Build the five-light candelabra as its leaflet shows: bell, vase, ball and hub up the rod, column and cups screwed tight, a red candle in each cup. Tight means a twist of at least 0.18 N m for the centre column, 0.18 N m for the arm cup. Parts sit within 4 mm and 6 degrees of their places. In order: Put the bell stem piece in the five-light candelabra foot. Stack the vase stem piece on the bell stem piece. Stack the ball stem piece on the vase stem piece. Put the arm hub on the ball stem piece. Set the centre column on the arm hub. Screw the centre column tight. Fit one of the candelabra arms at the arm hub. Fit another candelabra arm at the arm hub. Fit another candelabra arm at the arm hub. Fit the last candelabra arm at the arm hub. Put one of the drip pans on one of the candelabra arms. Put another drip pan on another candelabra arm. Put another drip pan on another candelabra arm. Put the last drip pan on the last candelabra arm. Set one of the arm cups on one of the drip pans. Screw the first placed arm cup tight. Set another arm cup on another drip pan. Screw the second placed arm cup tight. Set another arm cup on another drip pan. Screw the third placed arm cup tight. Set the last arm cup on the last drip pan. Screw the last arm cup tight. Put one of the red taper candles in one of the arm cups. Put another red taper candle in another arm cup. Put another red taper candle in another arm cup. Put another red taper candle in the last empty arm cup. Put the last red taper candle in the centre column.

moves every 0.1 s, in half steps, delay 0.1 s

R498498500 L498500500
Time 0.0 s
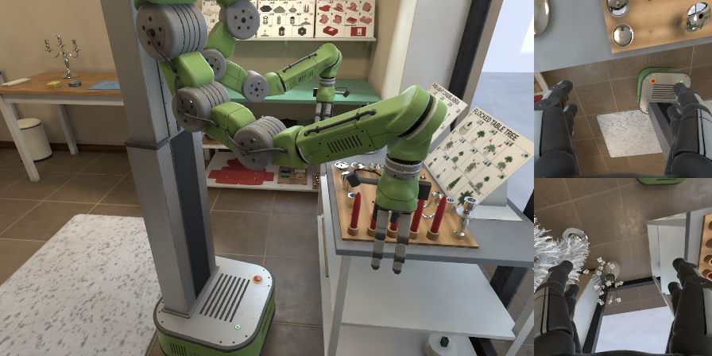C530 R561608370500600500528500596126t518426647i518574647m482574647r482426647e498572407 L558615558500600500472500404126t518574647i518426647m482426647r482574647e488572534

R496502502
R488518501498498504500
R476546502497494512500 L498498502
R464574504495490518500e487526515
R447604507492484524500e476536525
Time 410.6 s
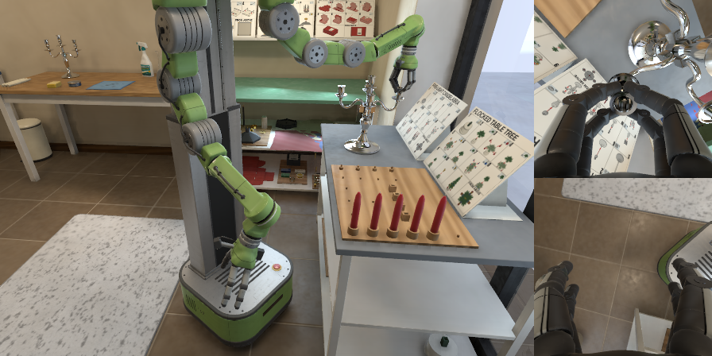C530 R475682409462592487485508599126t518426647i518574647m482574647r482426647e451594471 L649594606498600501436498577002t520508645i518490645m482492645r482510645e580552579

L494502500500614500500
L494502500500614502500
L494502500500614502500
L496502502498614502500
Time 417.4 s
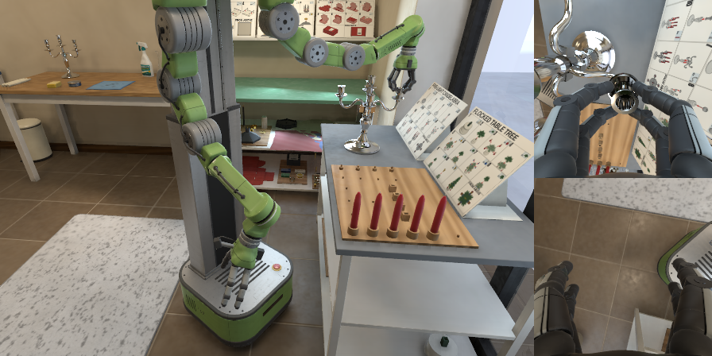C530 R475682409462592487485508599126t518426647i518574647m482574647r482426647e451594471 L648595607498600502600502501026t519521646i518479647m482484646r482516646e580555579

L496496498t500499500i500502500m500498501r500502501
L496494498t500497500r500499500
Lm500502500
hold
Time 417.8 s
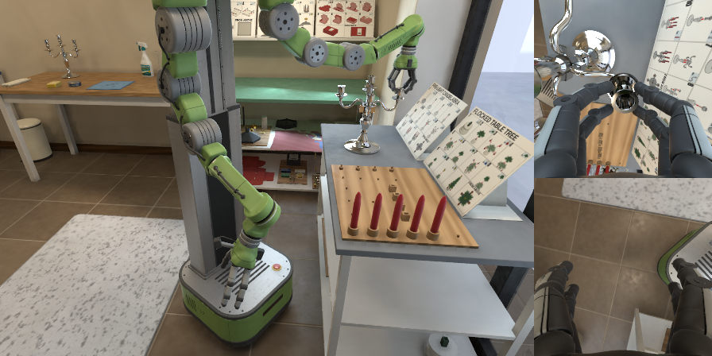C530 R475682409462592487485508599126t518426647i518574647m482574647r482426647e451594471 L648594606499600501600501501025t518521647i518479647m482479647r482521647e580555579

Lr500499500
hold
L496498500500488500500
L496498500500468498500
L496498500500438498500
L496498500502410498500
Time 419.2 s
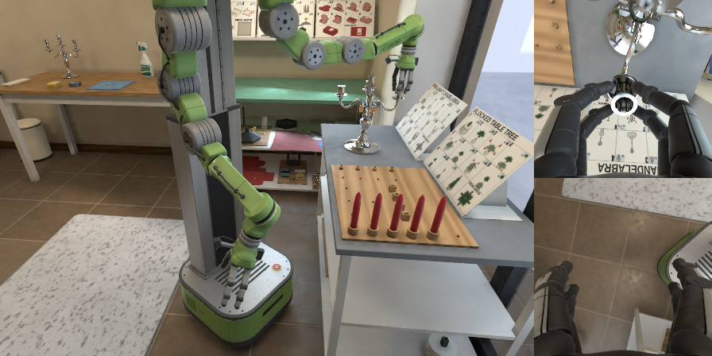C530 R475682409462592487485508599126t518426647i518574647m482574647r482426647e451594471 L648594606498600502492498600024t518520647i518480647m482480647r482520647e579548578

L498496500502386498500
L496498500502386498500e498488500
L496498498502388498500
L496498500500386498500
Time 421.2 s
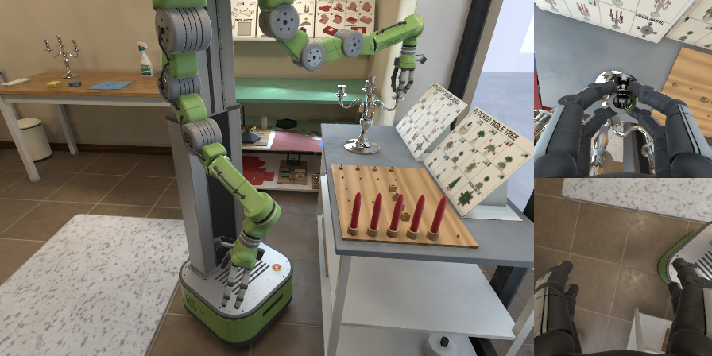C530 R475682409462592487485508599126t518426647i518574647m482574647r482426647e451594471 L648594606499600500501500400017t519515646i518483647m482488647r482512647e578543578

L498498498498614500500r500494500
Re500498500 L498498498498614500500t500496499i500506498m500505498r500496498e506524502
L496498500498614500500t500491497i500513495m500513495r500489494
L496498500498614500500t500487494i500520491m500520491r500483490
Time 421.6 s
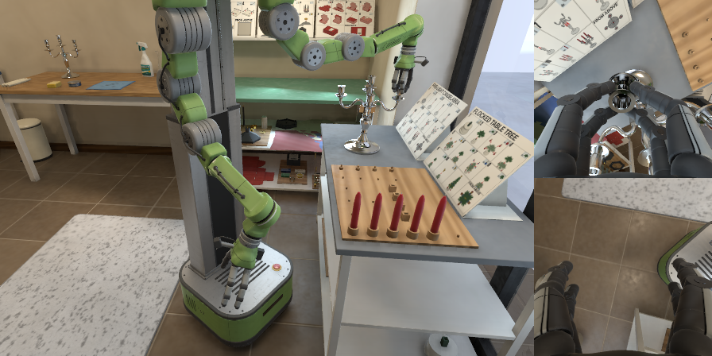C530 R475682409463592487485508599126t518426647i518574647m482574647r482426647e451594471 L648594606498600500428499431018t519516647i518482647m482488647r482508647e579546578

L498496500500614500500t500487494i500520491m500518492r500481490
L498498500500614502500t499487494i500519492m500514493r500484492
L496496500500614502500m500510496r500488495
L496496500498614502500m500513493r500489495
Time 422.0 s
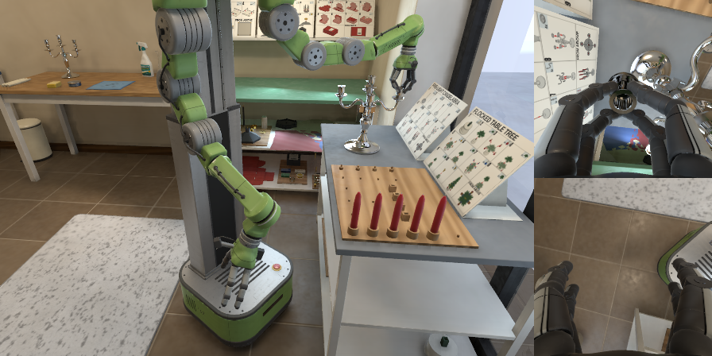C530 R475682409462592487485508599126t518426647i518574647m482574647r482426647e451594471 L648594606498600501400498506011t520513646i518486645m482497644r482503644e579550579

L496498500498614502500
L496498500498612500500
L496498500498612500500m500512494r500486493
L496498500500614502500
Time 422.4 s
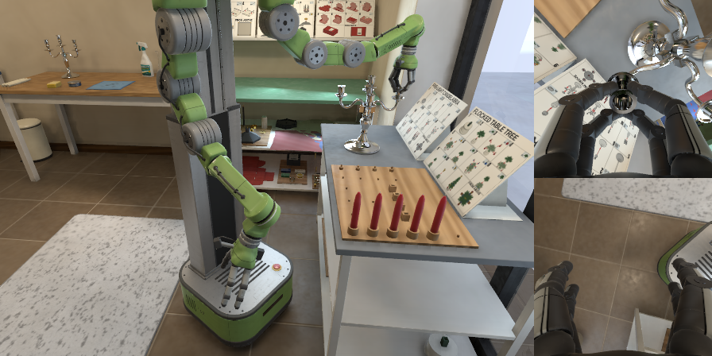C530 R475682409462592487485508599126t518426647i518574647m482574647r482426647e451594471 L648594606498600501436498577011t519513646i518486646m482497644r482503644e580552579

L496498500500614502500
L494500500498614500500
L494500500498614500500
L494500502500614502500
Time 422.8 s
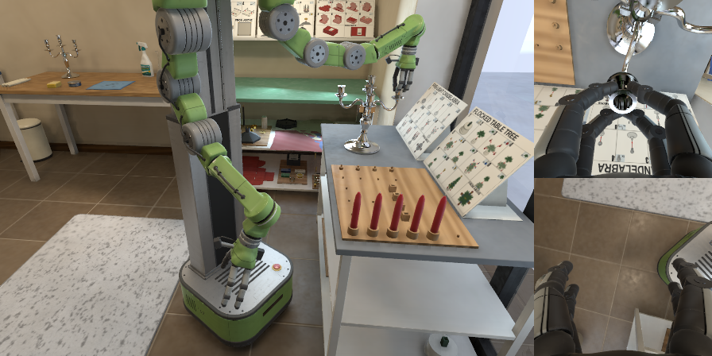C530 R475682409462592487485508599126t518426647i518574647m482574647r482426647e451594471 L649594606498600501513499599011t519513646i518486646m482497644r482503645e581554579

L494500500500614502500
L494500500498614502500
L494500500498614500500t499494498i500509497m500507497r500493497
L494498502498614500500t500499500i500500501m500500501r500499500
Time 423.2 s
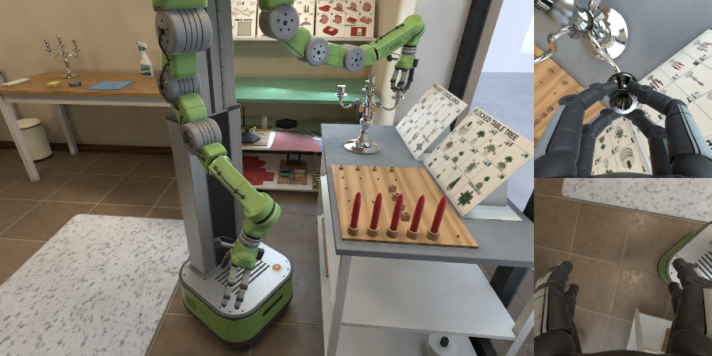C530 R475682409462592487485508599126t518426647i518574647m482574647r482426647e451594471 L648594606498600501581501558011t519513646i518486646m482497644r482503645e581556579

L496498502500578500500t500501500i500499500m500499500r500501500
L496500502500512500500t500501500i500499500m500498500r500502500
L496500500500452500500t500502499i500498499m500497499r500502499
L496498500502412500500t499502499i500497499m500496500r500503500
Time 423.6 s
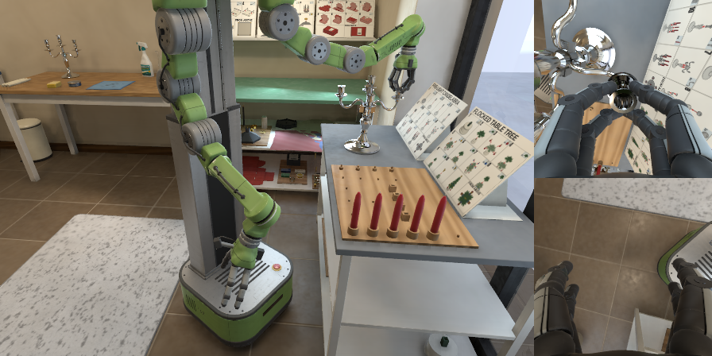C530 R475682409462592487485508599126t518426647i518574647m482574647r482426647e451594471 L648594606499600501599501512015t520515646i518484646m482496644r482504645e581557579

L496498500502392498500t499505499i500493500m500485501r500515501
L496498500502386498500t499505500m500485502r500520502
L494498500500386498500t499504500i500497501m500488502r500520502
L496496498500386498500i500501501r500514501
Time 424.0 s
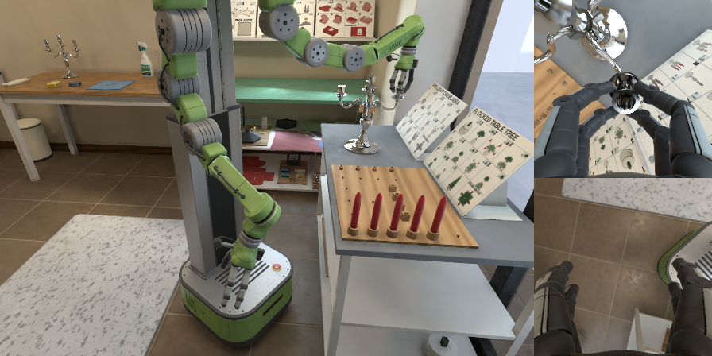C530 R475682409462592487485508599126t518426647i518574647m482574647r482426647e451594471 L648595607498600502568500574027t519521646i518479646m482485645r482514645e581555579

L496496500502386498500t500498501r500502501
L498498498502386500500r500496500
L498498498502388500500t500497500
L498496500502388498500m500501501r500495500
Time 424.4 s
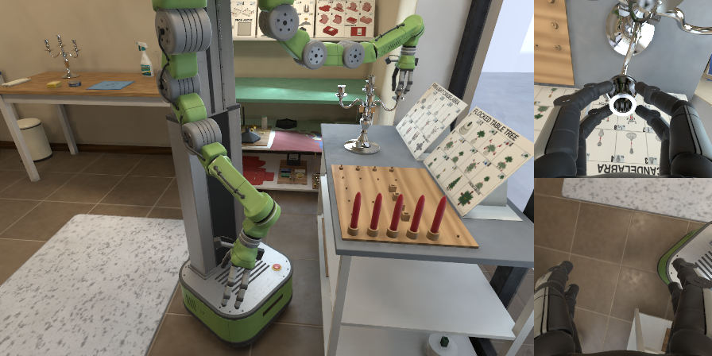C530 R475682409462592487485508599126t518426647i518574647m482574647r482426647e451594471 L648594606498600502492498600026t519521647i518479647m482479646r482525647e580552579

L496498500502386498500m500501500
L496498500500386498500
L496496500500386498500
L496496500502386498500
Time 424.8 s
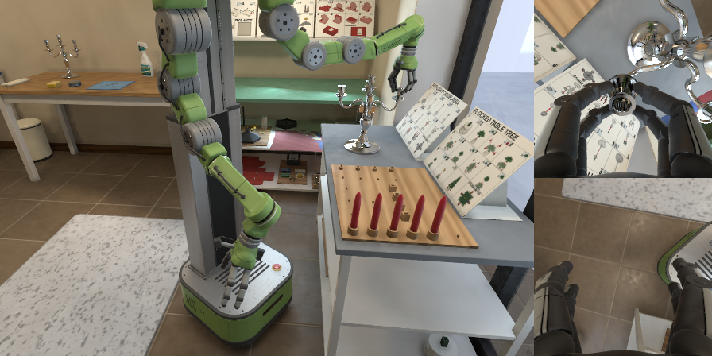C530 R475682409462592487485508599126t518426647i518574647m482574647r482426647e451594471 L648595606497600501422497562024t518520646i518480647m482480647r482520647e579547578

L496498500502388498500
L498498500502388498500
L498498500502388498500
L496496500502386498500
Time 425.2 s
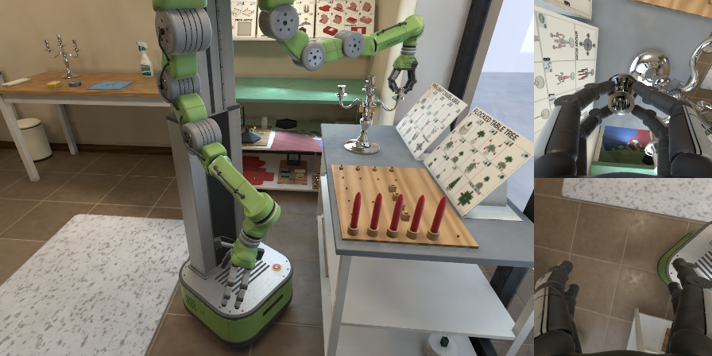C530 R475682409462592487485508599126t518426647i518574647m482574647r482426647e451594471 L648595606498600501401498485024t518520646i518480647m482480646r482520647e578542578

L496498500500386498500
L496496500500386498500
L496496500502388498500
L496496500502388498500
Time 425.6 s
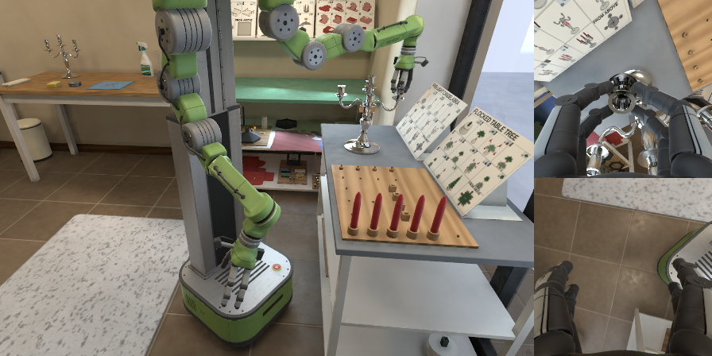C530 R475682409462592487485508599126t518426647i518574647m482574647r482426647e451594471 L648595606498600500444499417024t518520646i518480647m482480646r482520647e577536578

L496498500502386498500t500496500i500505500m500504500r500494500
L496498500502386498500
L498498500502412500500t500496500i500506500m500504500r500494500
L498498500500454500500t500501500i500506500m500505500r500494500
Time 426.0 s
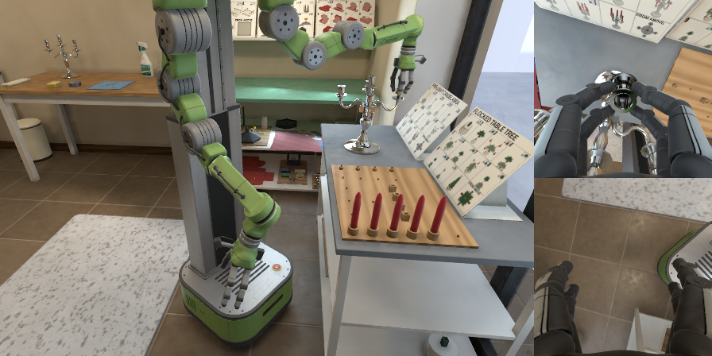C530 R475682409462592487485508599126t518426647i518574647m482574647r482426647e451594471 L648594606499600501521501402019t518518646i518483647m482483646r482516647e577535578

Lt500501500i500506500r500494500
Li500500499m500505500r500494499
Li500499499m500505500r500499499
Lm500505500
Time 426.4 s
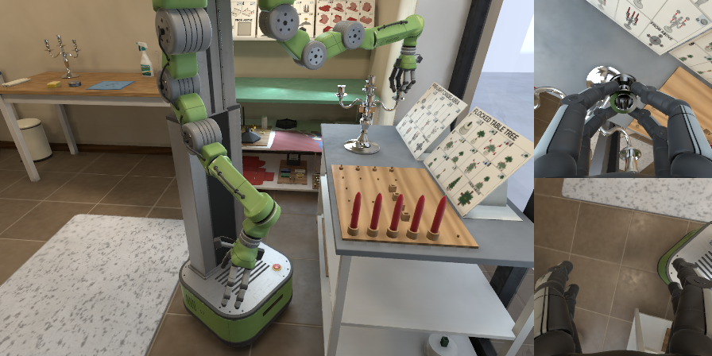C530 R475682409462592487485508599126t518426647i518574647m482574647r482426647e451594471 L648594606499600501541501409016t518518647i518486647m482487646r482512648e577535578

Li500502500m500501500r500497499
L496498500t500494498i500510497m500507497r500489496
Lt500489496i500517493m500514493r500482492
Lt500486494i500521490m500518490r500479489
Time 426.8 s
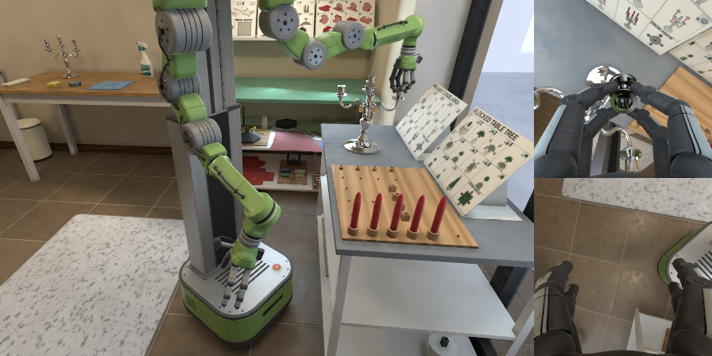C530 R475682409462592487485508599126t518426647i518574647m482574647r482426647e451594471 L648595606499600501541501409014t519516646i518486647m482491646r482509646e577535578

Lt500492497i500515494m500509496r500489496
Lm500505498r500493497
L498496500500504500500i500514494m500503499r500495498
Re500498500 L498496498500522500500i500515493r500494497e504520500
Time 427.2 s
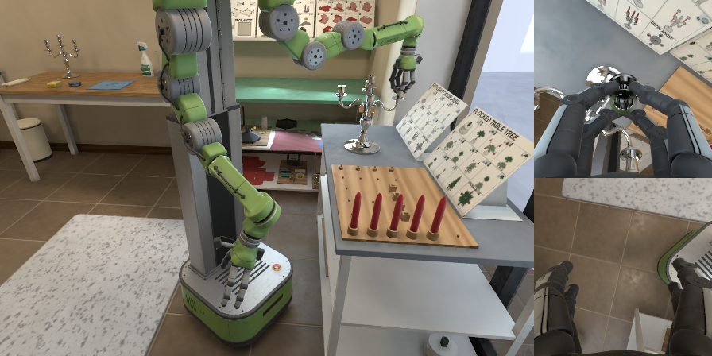C530 R475682409462592487485508599126t518426647i518574647m482574647r482426647e451594471 L648595607499600501540501409012t519515646i518487646m482496644r482504645e577535578

L496496498500546500500
L496496498498576500500t499492497i500517493m500505498r500492497
L498496500498600500500i500516493m500504498r500493497
L498498500498612500500i500517493
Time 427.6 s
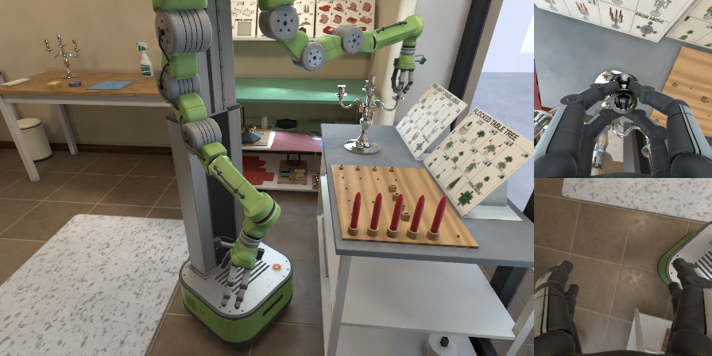C530 R475682409462592487485508599126t518426647i518574647m482574647r482426647e451594471 L648595606499600500501500400012t519515646i518487646m482496644r482505645e577539578

L498496500498614502500t500490496i500519492m500506497r500491496
Re500498500 L496496500500614502500t500489495i500520490m500508496r500489494e508522503
L496498500500614500500t500488495i500521490m500509496r500488494
L496498498498614500500i500520491m500508496
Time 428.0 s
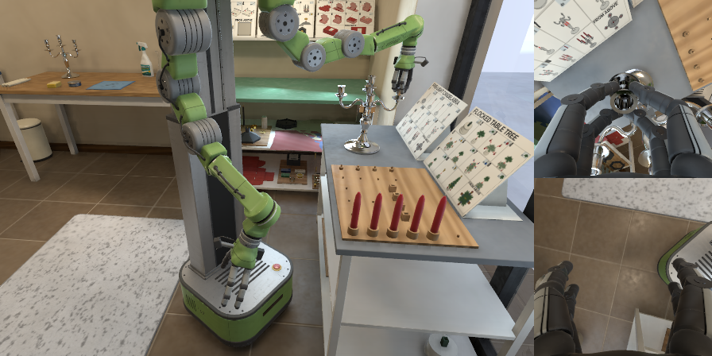C530 R475682409462592487485508599126t518426647i518574647m482574647r482426647e451594470 L648595606498600501427499431011t519515645i518487646m482496644r482505645e578543578

L496498500498614502500
L496498502498614502500
L496498500500614502500
L496498500500612502500
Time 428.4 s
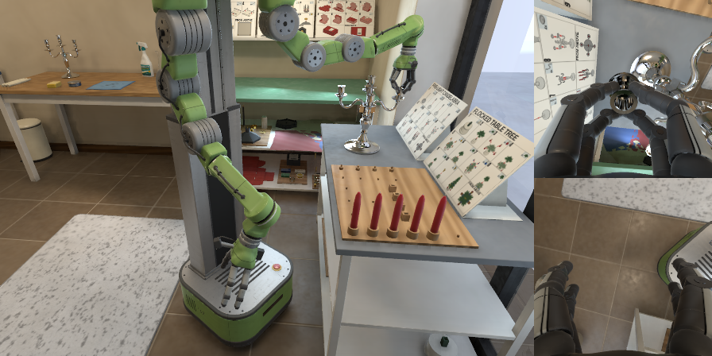C530 R475682409462592487485508599126t518426647i518574647m482574647r482426647e451594470 L648595606498600500400498506011t519514645i518487646m482497644r482504644e579547578

L496500500498612502500
L496500500498614502500i500520490m500506497
L494500502500614500500
L494500502500614500500
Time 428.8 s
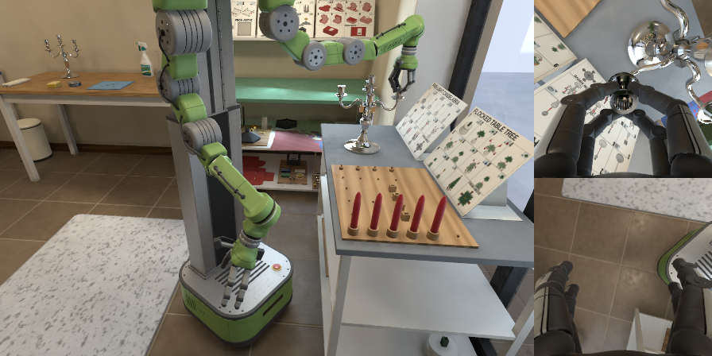C530 R475682409462592487485508599126t518426647i518574647m482574647r482426647e451594470 L648595606498600501436498577011t519514645i518487646m482496644r482504644e580549579

L494500500498614502500
L494500500500614502500t499489495r501490495
L494502502500614502500
L494500502498614502500
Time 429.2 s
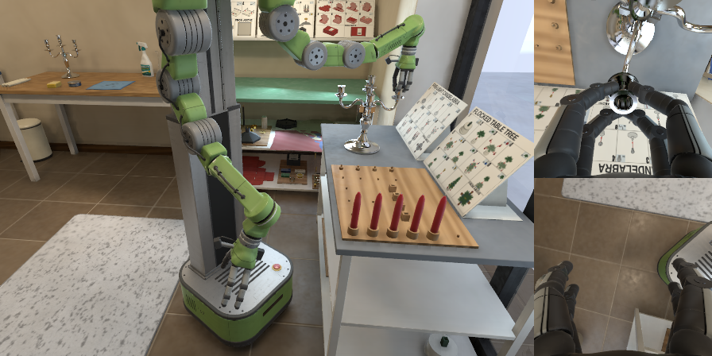C530 R475682409462592487485508599126t518426647i518574647m482574647r482426647e451594471 L648594606498600502513499599011t519514645i518487646m482496644r482504644e580552579

L494500502498614502500
L494500502498612500500
L494500500498612500500t499491496i501516493m501505498r501493497
L494500500500614500500t500497499i500506498m500502499r500497499
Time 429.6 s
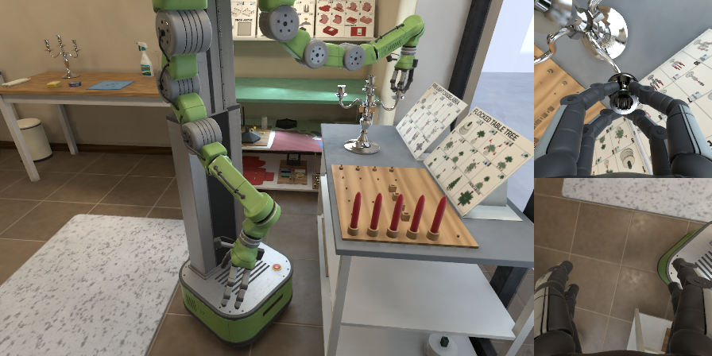C530 R475682409462592487485508599126t518426647i518574647m482574647r482426647e451594471 L648595606499600501581501558011t519514645i518487646m482496644r482504644e581555579

L496500500500604500500t500501500i500499500m500499500r500501500
Re500502498 L496500500500546500500t500501500i500499500m500498500r500501500e500496500
L496500500500480500500t500501500i500498500m500497500r500501500
L496498500500428500500t500502500i500498500r500502500
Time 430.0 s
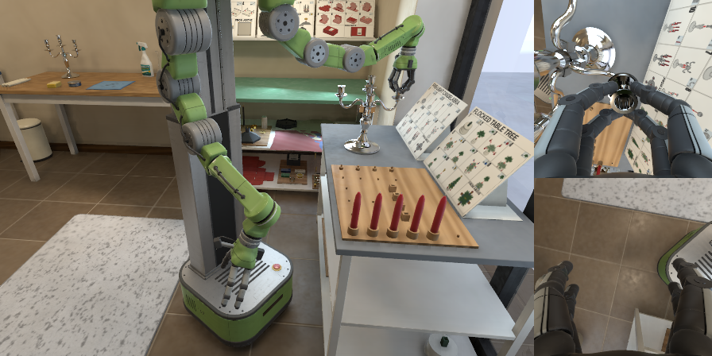C530 R475682409462592487485508599126t518426647i518574647m482574647r482426647e451594471 L648595606499600501599501512015t519517646i518485646m482495644r482506645e581556579

L496498500502400498500t500503500i500496500m500494501r500505500
L496498500502388498500t500502499i500496500m500496500r500506500
L496498500502386498500i500498500
L496496500500386498500t499499499m500499500
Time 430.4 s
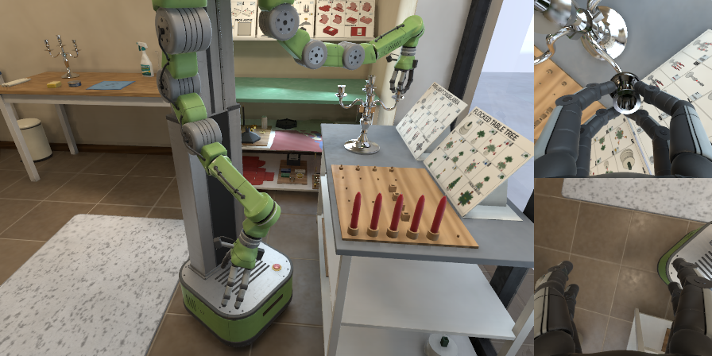C530 R475682409462592487485508599126t518426647i518574647m482574647r482426647e451594471 L648595606498600502568500573024t519522646i518482646m482490644r482508644e580554579

L496498500500386498500
L494498502502386500500t499498499m500501500
L494498502502386500500t500498499m500501500
L494500500500386500500t500498499
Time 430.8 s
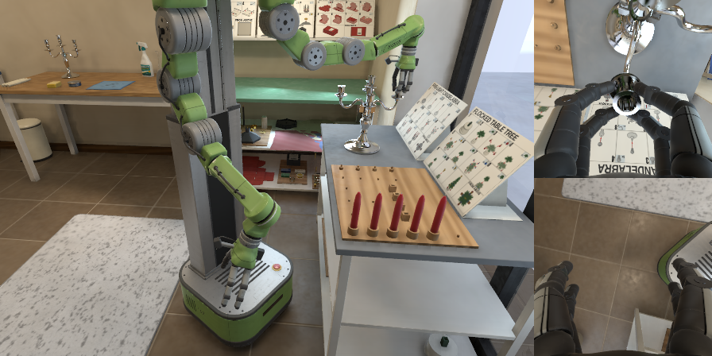C530 R475682409462592487485508599126t518426647i518574647m482574647r482426647e451594471 L648595606498600502492498600024t518521645i518481646m482490644r482509644e579549578

L496498500500386498500t500498500e500486500
L496496500502386498500r500500501
L496496500502386498500t500497500r500499500
L496498498502388498500t500498501r500498500
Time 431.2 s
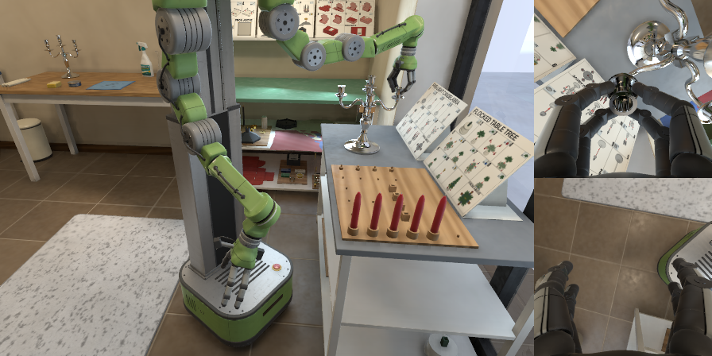C530 R475682409462592487485508599126t518426647i518574647m482574647r482426647e451594471 L648595606498600501422498562022t518519645i518481646m482490645r482512645e579546578

L496498500502388498500e502486500
L498496500502386498500
L498496500500386498500m500502499e498492502
L496496500500386498500i500501500e500498502
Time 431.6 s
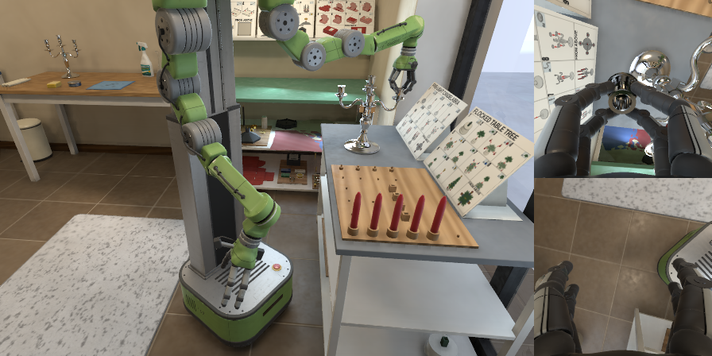C530 R475682409462592487485508599126t518426647i518574647m482574647r482426647e451594471 L648595606498600501401498485020t518517646i518481646m482490645r482510645e578542578

L496498500502388498500e498506500
L498496500502388498500e498500500
L498498500502386498500t501499499m500499500e498502500
L496496500502386498500m500499500e498502500
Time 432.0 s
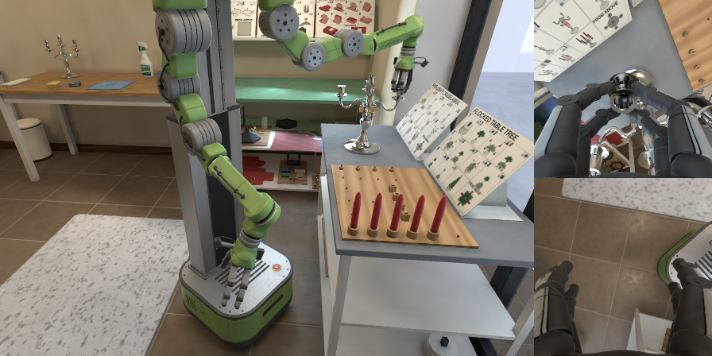C530 R475682409462592487485508599126t518426647i518574647m482574647r482426647e451595471 L648595606498600500443499418020t518518646i518482646m482491644r482510645e578542578

L496498498502386498500t500501501i500502501m500497503r500501502e500502500
L498496500500386498500t499502501i500504501m500499503r500504502e500502500
L498498500500394498500i500504500
L498498500500432500500i500506499m500504500e498496500
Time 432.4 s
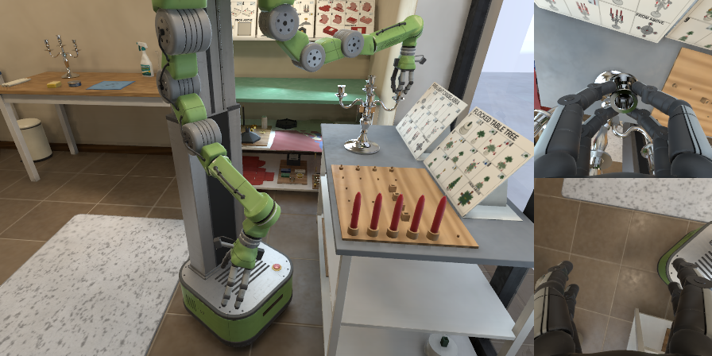C530 R475682409462592487485508599126t518426647i518574647m482574647r482426647e451594471 L648595606499600500521501402019t519519647i518484647m482488647r482512646e577542578

Li500506500m500505500
L496498500502496500500i500501500m500506500
Li500499500m500505500
L498498500500500500500t500495499i500507497m500507497r500492498
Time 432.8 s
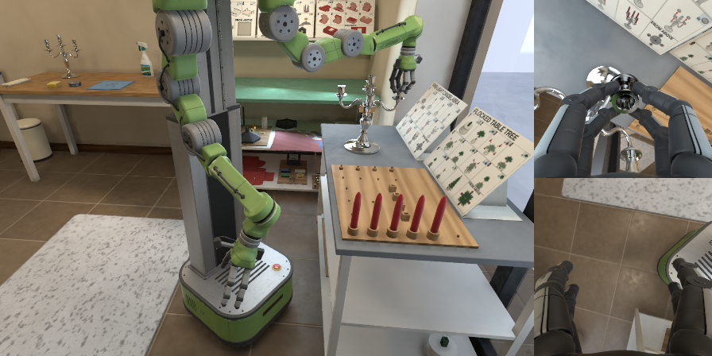C530 R475682409462592487485508599126t518426647i518574647m482574647r482426647e451595471 L648595607499600501541501409016t518520647i518487647m482492647r482514647e577542578

Lt500490497i500515494m500513493r500485494
Lt500486494i500521490m500518489r500479490
L498496500500508498500r500483492
L498496498500546500500t500487495i500521490m500515492
